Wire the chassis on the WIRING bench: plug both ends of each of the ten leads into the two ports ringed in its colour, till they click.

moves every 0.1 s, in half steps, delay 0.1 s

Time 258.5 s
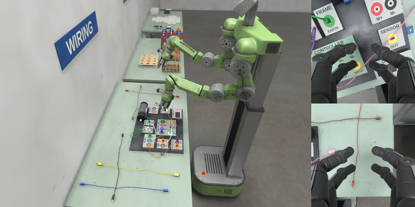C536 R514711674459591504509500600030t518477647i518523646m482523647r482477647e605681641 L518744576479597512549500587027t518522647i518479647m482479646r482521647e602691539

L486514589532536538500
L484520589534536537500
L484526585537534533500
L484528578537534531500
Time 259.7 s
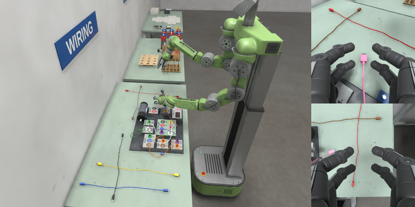C536 R514711674459591504509500600030t518477647i518523646m482523647r482477647e605681641 L508761623465543583592501539030t518523646i518477647m482477647r482523647e598711541

L497508504506504501500
hold
hold
hold
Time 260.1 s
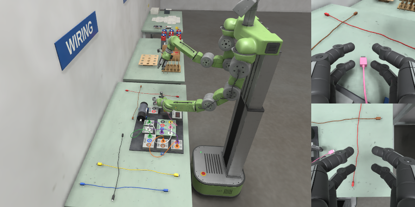C536 R514711674459591504509500600030t518477647i518523646m482523647r482477647e605681641 L507763625468538587594500535030t518523646i518477647m482477647r482523647e594711543

hold
hold
L502500502491498496500t500495500i500505500m500505500r500495500
L501502508479498490500
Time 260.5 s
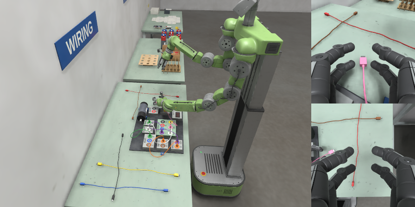C536 R514711674459591504509500600030t518477647i518523646m482523647r482477647e605681641 L507763625468539586594500535029t518523646i518477647m482477647r482523647e594711543

L500500510474498489500t500496499i500507498m500506498r500493498
L498502510474496489500t500486494i500522491m500521491r500478490
L499514508475496491500t500500501i500500501m500500501r500501500
L499524508479496492500t500503502i500494503m500495503r500506503
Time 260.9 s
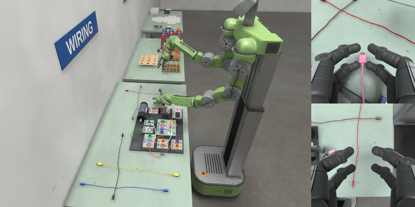C536 R514711674459591504509500600030t518477647i518523646m482523647r482477647e605681641 L506765627469556577593499537003t518511643i518492642m482491642r482508642e592707545

L499524504487498495500i500489504
L500516500r500504501
hold
hold
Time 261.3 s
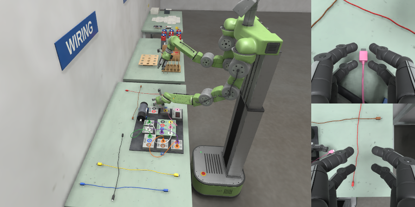C536 R514711674459591504509500600030t518477647i518523646m482523647r482477647e605681641 L506770628470563571592500539019t518518647i518482647m482482647r482517647e589705548

hold
hold
hold
L504498499
hold
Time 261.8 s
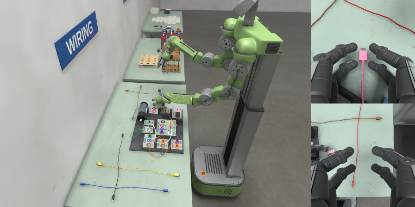C536 R514711674459591504509500600030t518477647i518523646m482523647r482477647e605681641 L506770628470563571592500538020t518518647i518482647m482482647r482518646e589705548

hold
hold
L500498498508500501500
L501500496517500505500
L501504496521500508500
